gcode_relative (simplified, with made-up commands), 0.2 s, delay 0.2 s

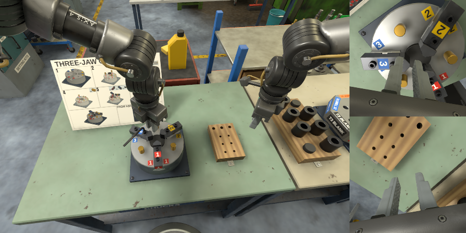R 480 -280 170, 0 0 -100, 86 -50 0, 26. L 471 77 156, 0 0 -100, -62 -78 0, 16. Base. Camera 127 0 647, 62 0 -78, -1 -100 0

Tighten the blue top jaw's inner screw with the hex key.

T2 G91 G1 X-11.2 Y26.8 Z-0.3 A0.0 B0.0 C0.0 S0.3
